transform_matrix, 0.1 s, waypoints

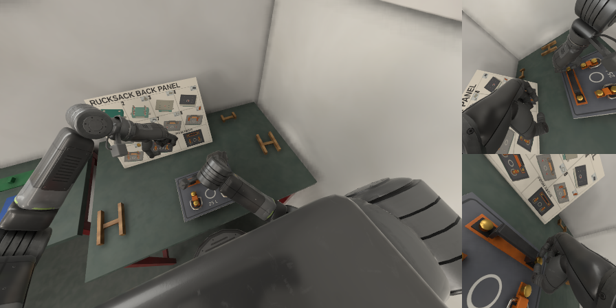R 362 -107 901, -1 -26 -97, 100 -8 2, 5, tips 18 32 106, 18 60 108, 6 44 68, -10 42 60, -21 41 54. L 443 63 1022, 0 -1 -100, -29 96 0, 15, tips 17 -26 106, 17 -68 108, 7 -43 74, -10 -40 66, -21 -39 60. Base. Head -23 55. Camera 58 -27 1464, 53 -22 -82, -39 -92 0
right matrix: 0.086 0.996 -0.006 0.362 0.962 -0.084 -0.260 -0.107 -0.260 0.017 -0.966 0.901; gripper: 0.005; thumb: 0.018 0.032 0.106; index: 0.018 0.060 0.108; middle: 0.006 0.044 0.068; ring: -0.010 0.042 0.060; little: -0.021 0.041 0.054
left matrix: -0.957 -0.290 -0.004 0.443 -0.290 0.957 -0.006 0.063 0.005 -0.004 -1.000 1.022; gripper: 0.015; thumb: 0.017 -0.026 0.106; index: 0.017 -0.068 0.108; middle: 0.007 -0.043 0.074; ring: -0.010 -0.040 0.066; little: -0.021 -0.039 0.060
base: 0.000 0.000 0.000
head: -0.399 0.959

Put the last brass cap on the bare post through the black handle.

right matrix: 0.085 0.996 -0.006 0.362 0.962 -0.084 -0.260 -0.107 -0.259 0.016 -0.966 0.892; gripper: 0.003; thumb: 0.017 0.033 0.105; index: 0.018 0.057 0.106; middle: 0.006 0.043 0.069; little: -0.021 0.041 0.055
left matrix: -0.957 -0.290 -0.004 0.444 -0.290 0.957 -0.004 0.063 0.005 -0.003 -1.000 1.022; thumb: 0.017 -0.025 0.106; index: 0.017 -0.068 0.107; middle: 0.007 -0.044 0.074
head: -0.386 0.959
